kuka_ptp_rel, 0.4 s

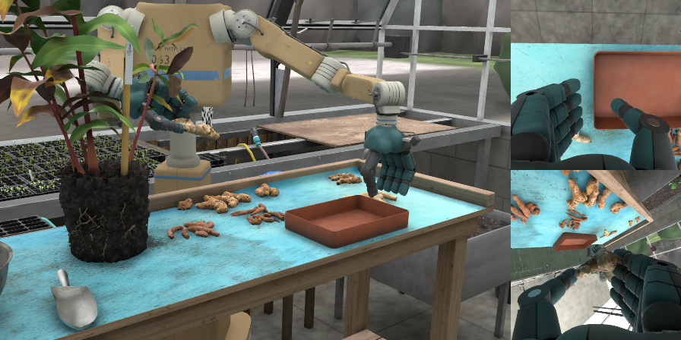R joints 34 -7 89 63 -102 -129, 491 123 281, -16 88 -44, -94 0 34, 64, tips 0 -48 180, 43 42 183, 14 42 183, -14 42 183, -43 42 183. L joints 21 60 52 -124 87 -70, 453 715 99, 5 1 -100, 72 -69 3, 55, tips 0 43 181, 43 -39 184, 14 -39 184, -14 -39 184, -43 -39 184. Torso joints 692. Camera 2166 571 563, -96 -13 -24, -14 99 2

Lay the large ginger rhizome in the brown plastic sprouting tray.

R: GRIP(48.8)
L: PTP_REL {A1 1.68, A2 -2.05, A3 -4.98, A4 -1.74, A5 -3.01, A6 -4.22}
L: GRIP(30.6)
L: SET_thumb({thumb_x 0.0, thumb_y -7.0, thumb_z -1.9})
L: SET_index({index_x 0.0, index_y 4.8, index_z -1.0})
L: SET_middle({middle_x 0.0, middle_y 4.8, middle_z -1.0})
L: SET_ring({ring_x 0.0, ring_y 4.8, ring_z -1.0})
L: SET_little({little_x 0.0, little_y 4.8, little_z -1.0})
